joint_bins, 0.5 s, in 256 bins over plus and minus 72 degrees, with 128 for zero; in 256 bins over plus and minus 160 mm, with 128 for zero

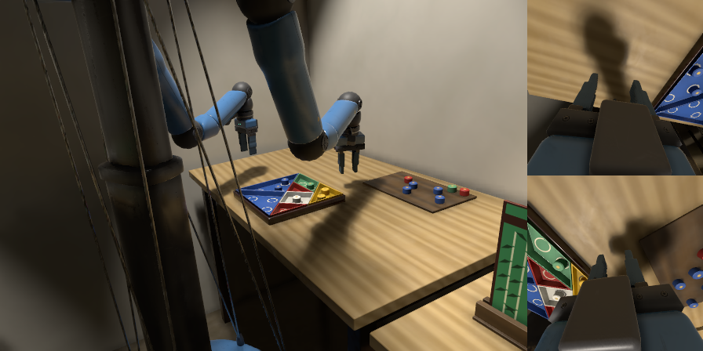R joints -2 18 86 3 -100 -34, 559 -182 66, 6 6 -100, 60 -80 -1, 35. L joints 0 19 93 0 -112 -26, 541 219 109, 0 0 -100, -43 -90 0, 60. Torso joints 716. Base. Camera -586 -640 485, 77 55 -33, 55 -83 -9

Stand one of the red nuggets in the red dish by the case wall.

150 151 90 125 138 81 95 128 128 128 128 128 128 163 128 128 128 128
